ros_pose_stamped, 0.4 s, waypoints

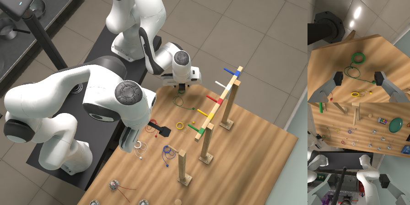R 450 -255 1414, 0 0 -100, 0 -100 0, 80. L 421 185 866, 0 0 -100, 91 41 0, 61. Camera 710 -537 2485, -22 33 -92, 91 40 -7
right_pose: {position: {x: 0.4499, y: -0.2554, z: 1.4136}, orientation: {x: 1.000, y: 0.000, z: 0.000, w: 0.000}}
right_gripper: {position: 0.0800}
left_pose: {position: {x: 0.4207, y: 0.1849, z: 0.8661}, orientation: {x: 0.544, y: 0.839, z: 0.001, w: 0.002}}
left_gripper: {position: 0.0610}

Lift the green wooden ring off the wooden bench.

right_pose: {position: {x: 0.4501, y: -0.2554, z: 1.4135}, orientation: {x: 1.000, y: 0.000, z: 0.000, w: 0.000}}
left_pose: {position: {x: 0.4211, y: 0.1828, z: 0.8135}, orientation: {x: 0.544, y: 0.839, z: -0.001, w: -0.002}}
